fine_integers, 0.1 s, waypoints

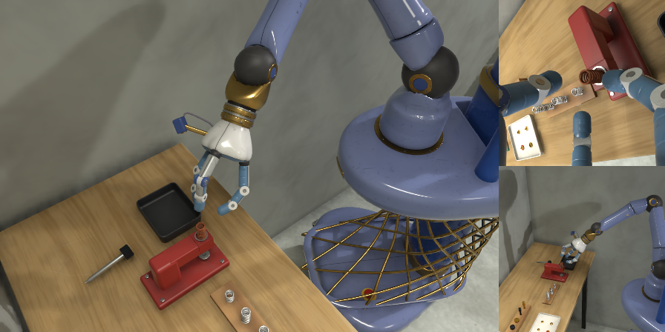R 545 229 159, 42 57 -71, -40 -58 -71, 41, tips 0 -28 147, 25 14 147, -25 14 147. Camera 526 709 771, -8 -67 -74, -99 12 0
54543,22902,15868,-22669,7188,-3123,4093,0,-2803,14666,2499,1429,14710,-2470,1438,14707

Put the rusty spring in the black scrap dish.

55119,23791,14967,-22619,7164,-3185,4069,0,-2836,14672,2470,1421,14702,-2451,1438,14705
